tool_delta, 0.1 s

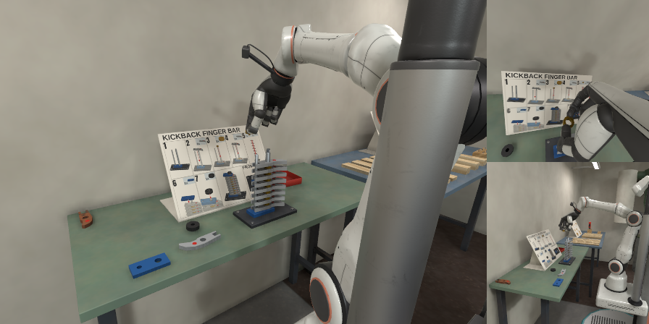R 20 166 815, -31 95 -7, -6 5 100, 9, tips 25 45 154, 25 88 156, 9 64 89, -14 61 80, -31 59 72. Base. Camera 451, 1 30 95, 100 -2 0

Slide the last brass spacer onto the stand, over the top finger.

R459510488504499487491t501514494i503485493m500500500r500500500l501500501 B500500500
